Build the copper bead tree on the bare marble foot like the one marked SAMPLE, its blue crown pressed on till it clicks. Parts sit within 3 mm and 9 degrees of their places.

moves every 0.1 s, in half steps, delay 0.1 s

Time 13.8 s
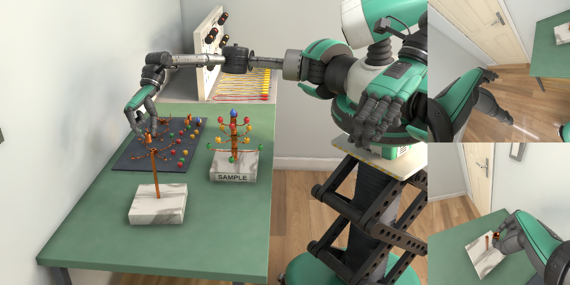C528 R446620493524588459414499448005t516533624i516561625m506545563r490542556l478541551e513598584 L572588418501600500587499550096t515512623i521394624m504394625r487393622l472396602e647596399

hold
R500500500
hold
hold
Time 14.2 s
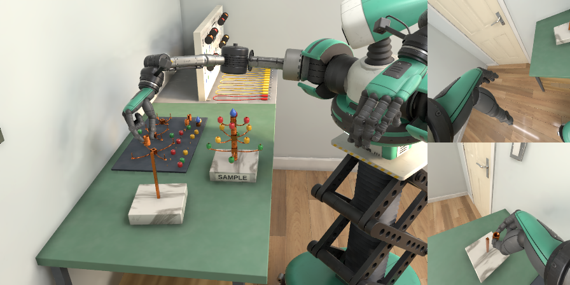C528 R445621492523588459414499448005t516533624i516561625m506545563r490542556l478541551e513598583 L572588418501600500587499550096t515512623i521394624m504394625r487393622l472396602e648596399

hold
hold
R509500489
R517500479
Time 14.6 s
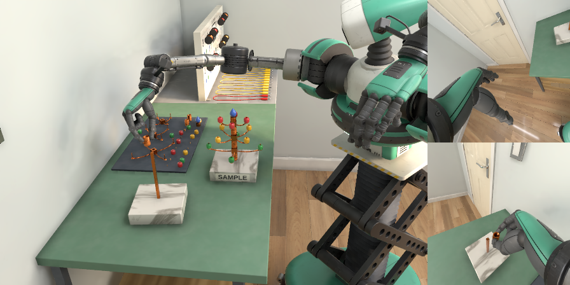C528 R446621491523588459414499449005t516533624i516561625m506545563r490542556l478541551e513598583 L572588418501600500587499550096t515512623i521394624m504394625r487393622l472396602e648596399

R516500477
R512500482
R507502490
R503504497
